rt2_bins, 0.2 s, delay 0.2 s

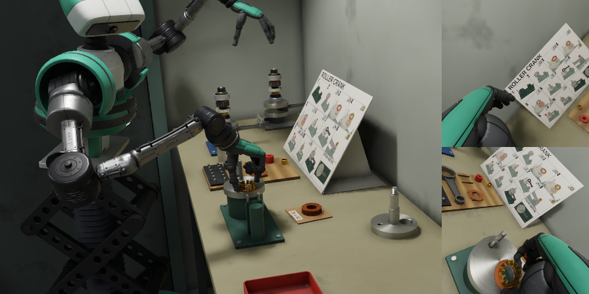R 470 -230 109, 2 1 -100, 72 69 2, 34, tips 15 13 125, 15 80 126, 6 44 74, -10 40 63, -22 40 57. L 480 294 384, 0 -1 -100, -100 1 0, 96, tips 15 12 123, 21 -106 124, 4 -106 125, -13 -107 122, -28 -104 102. Base. Camera 581 -1564 660, -12 94 -32, 99 10 -8

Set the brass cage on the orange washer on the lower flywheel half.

0 128 127 135 128 128 128 164 128 128 128 128 128 128 128 128 128 128 128 129 128 128 128 128 128 128 128 128 128 0 128 128 128 128 128 128 128 128 128 128 128 128 128 128 128 128 128 128
